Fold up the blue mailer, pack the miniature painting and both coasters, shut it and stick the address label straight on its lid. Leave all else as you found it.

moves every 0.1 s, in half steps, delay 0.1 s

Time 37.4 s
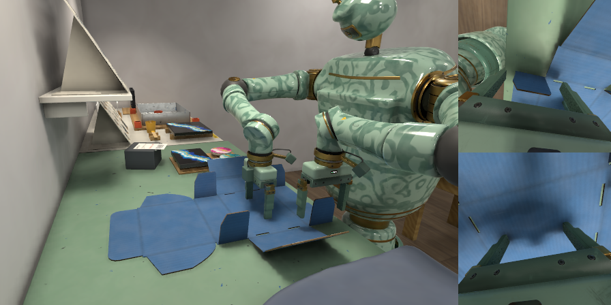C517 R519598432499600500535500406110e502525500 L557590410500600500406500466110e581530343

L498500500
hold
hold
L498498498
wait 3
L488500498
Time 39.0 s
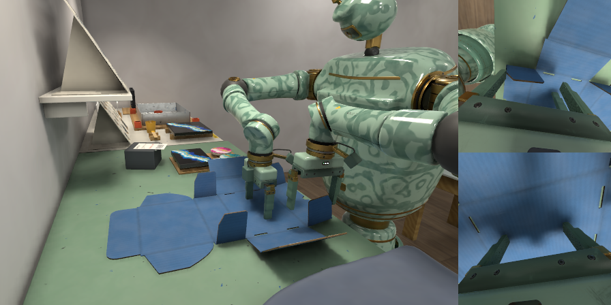C517 R519598432499600500534500406110e502525500 L549583409494600498406494466110e579524343

L464470484496500512500
L460474484494500512500
L458476484494500514500
L454482484496500514500
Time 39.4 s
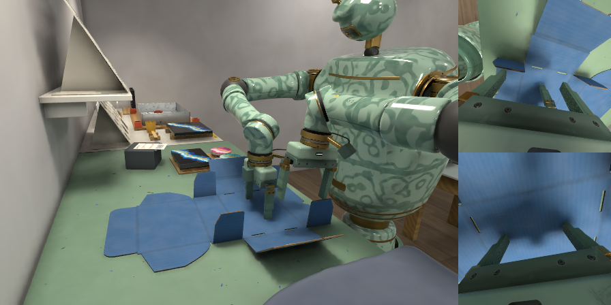C517 R519598432499600500534500406110e502525500 L541577405485599495407484466110e579520343

L452488482496500514500
L454496482494498514500
L456502484494500514500
L460508486496500512500
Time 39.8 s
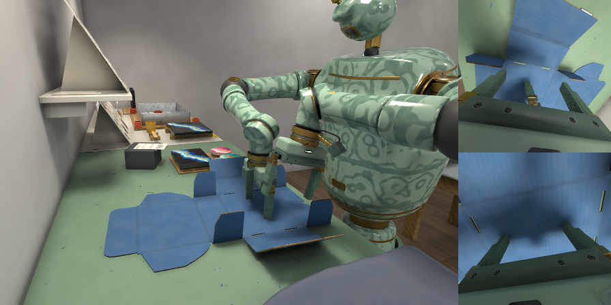C517 R519598432499600500534500406110e502525500 L531576402476597491409474467110e578521344

R500510502 L466512488496500510500
R500492502 L480508494498500506500
R496472506500500498460
R476452526502500494460 L500498500500500502500
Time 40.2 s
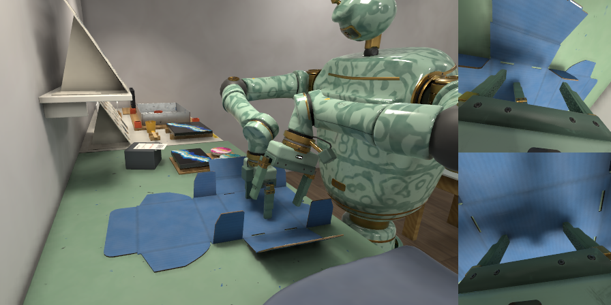C517 R519596433500600500535500406099e502523501 L526577400472595490411470467110e578524344

R454448548504500488460e487478558
R437456565506500484481e489488570
R429468571508500480500
R425480567510498474500
